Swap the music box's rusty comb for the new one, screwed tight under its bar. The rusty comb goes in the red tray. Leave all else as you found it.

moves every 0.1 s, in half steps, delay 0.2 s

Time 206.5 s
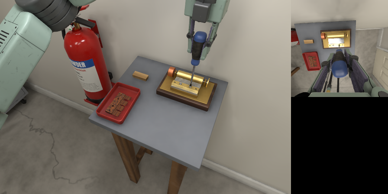C551 R529585360500600500581500441028e442551359

R497506501497620501500
R497506501499620502500
R497506501499622502500
R497506501499622502500
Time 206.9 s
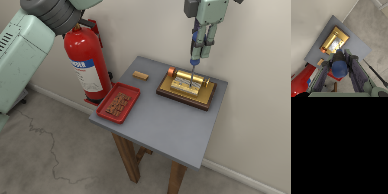C551 R529585359500600500509500400028e443554360

R497506501499618502500
R497506501499620502500e496500503
R499506502499618502500
R499506502499622502500
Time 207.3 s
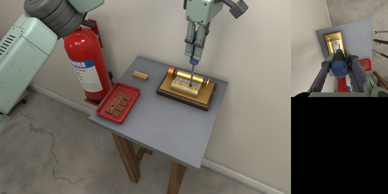C551 R528585360500600501430501429028e443556361

R501506503499620502500
R501506503499618502500
R501506503499620502500e499492497
R501504503499614502500
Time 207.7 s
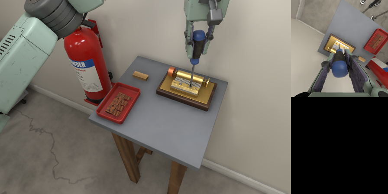C551 R528585360501600500401501517028e444557362

R499496502499572502500
R500490500499522502500
R498488499502456501500
R499492497502406501500
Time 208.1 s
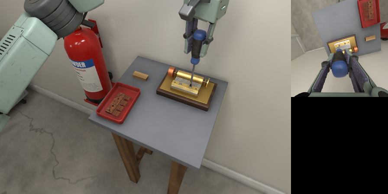C551 R528585360500600500429501571028e444556361

R499498497500382500500
R499500497500376500500
R498500499500374500500
R501498498500376500500
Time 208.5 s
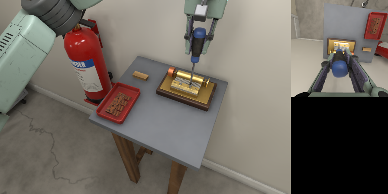C551 R528584360500600500403500525028e443553360

R501500498500376500500
R501500498501376498500e496492498
R501500498501378498500
R501500498500376500500
